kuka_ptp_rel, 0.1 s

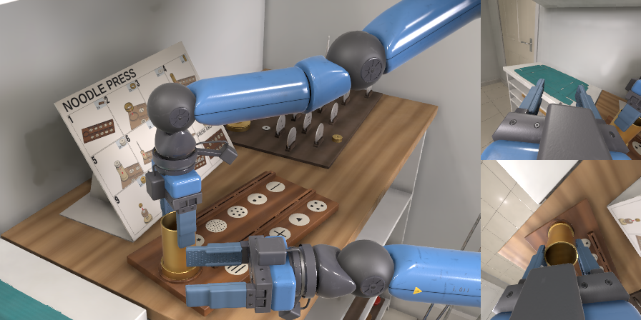R joints -34 57 33 0 -90 -5, 613 141 111, 0 0 -100, 63 -78 0, 58. L joints 15 -18 117 -4 -9 4, 530 335 193, 96 26 1, 26 -96 0, 63. Torso joints 727. Base. Camera 384 842 670, 15 -85 -50, -98 -18 1

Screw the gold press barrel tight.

R: PTP_REL {A1 0.08, A2 0.59, A3 -1.63, A4 0.15, A5 0.83, A6 11.50}
R: GRIP(44.8)
